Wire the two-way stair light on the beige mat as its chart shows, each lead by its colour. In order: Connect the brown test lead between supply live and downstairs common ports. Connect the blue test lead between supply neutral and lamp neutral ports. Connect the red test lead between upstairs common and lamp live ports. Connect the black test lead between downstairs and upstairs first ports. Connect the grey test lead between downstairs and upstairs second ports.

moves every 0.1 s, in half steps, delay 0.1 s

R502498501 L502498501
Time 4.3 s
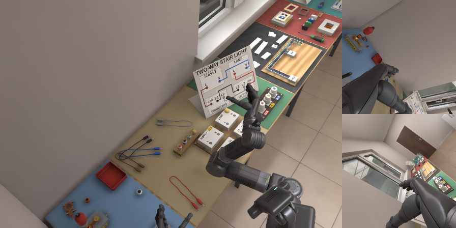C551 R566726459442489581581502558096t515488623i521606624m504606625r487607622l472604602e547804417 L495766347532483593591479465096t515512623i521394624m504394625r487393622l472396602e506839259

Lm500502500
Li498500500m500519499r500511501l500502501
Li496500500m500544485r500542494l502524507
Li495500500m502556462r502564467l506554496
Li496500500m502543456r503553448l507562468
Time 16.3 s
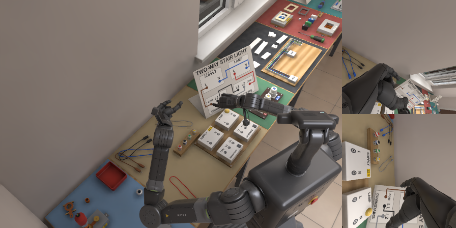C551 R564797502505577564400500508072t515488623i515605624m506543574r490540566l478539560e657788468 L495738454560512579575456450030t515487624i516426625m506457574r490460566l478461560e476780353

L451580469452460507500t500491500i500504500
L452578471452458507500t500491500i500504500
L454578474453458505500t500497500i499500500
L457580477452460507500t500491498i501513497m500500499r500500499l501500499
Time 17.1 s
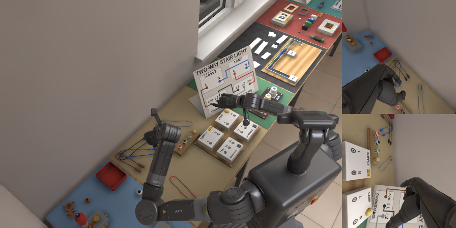C551 R564797502505576564400500508072t515488623i515605624m506543574r490540566l478539560e657788468 L474772444512566574585455526010t515472624i516437625m506457574r490460566l479461560e472773352

L461590484455460505500t500499500i499500500m500499500r500500499l500500499e501486538
L463594485455460505500t501493499i501505499m500500498r500500498l500500498e499476539
L464598487455462505500t499509503i498487504m500500502r500500502l500500501e494460540
L462606487457462506500e498460543
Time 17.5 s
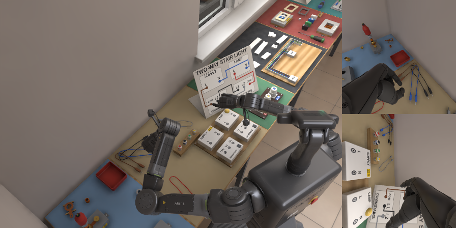C551 R564797502505577564400500508072t515488623i515605624m506543574r490540566l478539560e657788468 L466791440493586551575471560000t516464622i517445623m506456573r490460565l479461558e472770359

L462612487458464506500m500500501e508482550
L464618489461466505500e520510558
L465620492465470504500e530530561
L474604496478480504500
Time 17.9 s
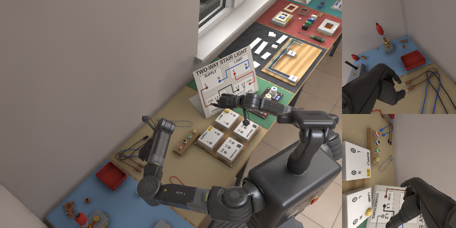C551 R564797502505577564400500508072t515488623i515605624m506543574r490540566l478539560e657788468 L457814437480595523558493581009t515470624i516436625m506456574r490460566l479461559e474766368

L482580499489490503500
L492544498
hold
L501500498
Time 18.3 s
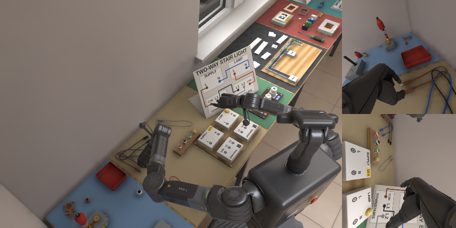C551 R564797503505577564400500508072t515488623i515605624m506543574r490540566l478539560e657788468 L454828437478597514553500585009t515470624i516436625m506456574r490460566l479461560e478772375

hold
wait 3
L504494499
hold
hold
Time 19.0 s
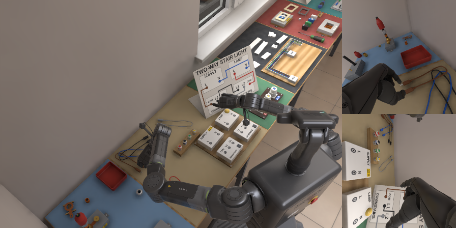C551 R564797503505577564400500508072t515488623i515605624m506543574r490540566l478539560e657788468 L454828437478597514553500585009t515470624i516436625m506456574r490460566l479461560e478772375

hold
L496518501
L491538503
L488552505
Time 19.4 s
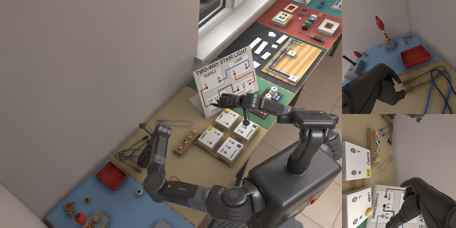C551 R564797502505577564400500508072t515488623i515605624m506543574r490540566l478539560e657788468 L453830437478597514553500585009t515470624i516436625m506456574r490460566l479461560e478772375

L488548507
L490540505
L495530503
L498518501
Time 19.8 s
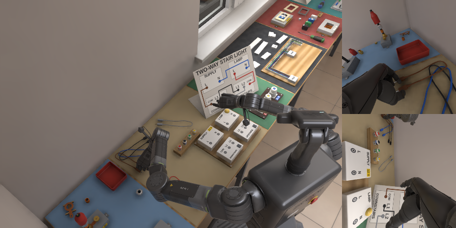C551 R564797503505577564400500508072t515488623i515605624m506543574r490540566l478539560e657788468 L451839438478597514553500585009t515470624i516436625m506456574r490460566l479461560e481776377

L498510499
hold
hold
hold
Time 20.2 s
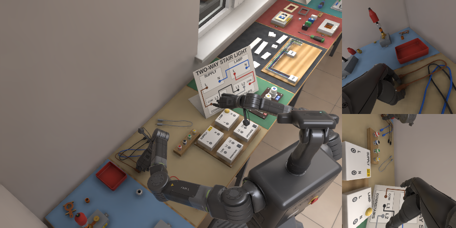C551 R564797502505577564400500508072t515488623i515605624m506543574r490540566l478539560e657788468 L451841439478596514553500585009t515470624i516436625m506456574r490460566l479461560e482777378

Lt500498500i500503500
Lt500496500i500505500
hold
Lt500496500i500506500
Lt500496500i501506500
Lt500496500i501506500
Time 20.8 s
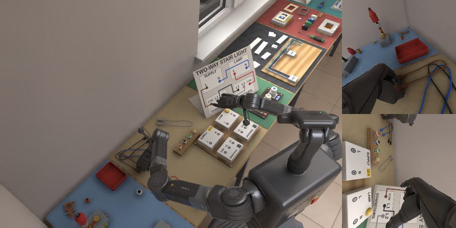C551 R564797503505577564400500508072t515488623i515605624m506543574r490540566l478539560e657788468 L451841439478596514553500585004t515468624i516441626m506456574r490460566l479461560e482777378

Lt500499499i501503499
Lt500493498i501508497m500500499r500500499l500500499
Lt501486495i502514494m500500497r500500497l501500497
Lt502481494i503517493
